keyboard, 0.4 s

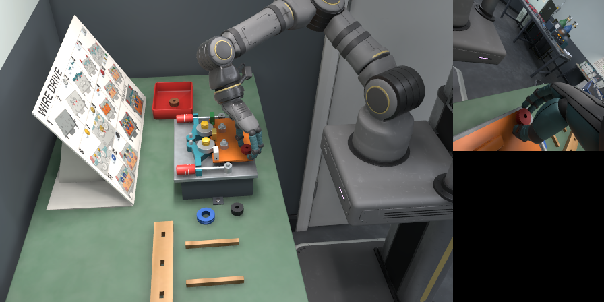R 45 657 766, 0 100 -1, 54 0 -84, 30, tips 12 18 104, 20 60 105, 5 61 105. Base. Camera 1583, 0 66 76, 100 0 0

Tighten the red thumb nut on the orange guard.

> a1 q23
